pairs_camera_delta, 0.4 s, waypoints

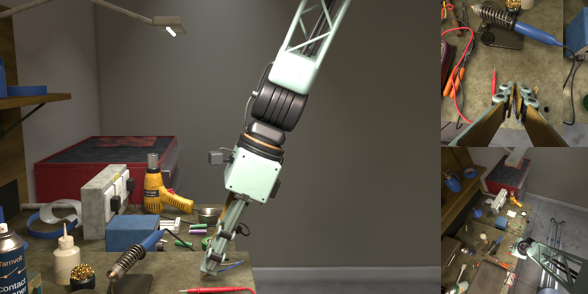R -18 229 777, -38 91 15, -1 -17 99, 3. Camera 399, 0 -98 -18

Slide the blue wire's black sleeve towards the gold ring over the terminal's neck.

position x=-8 y=+2 z=+0 rotation rx=+0.2 ry=+0.9 rz=-5.9 grip=-3
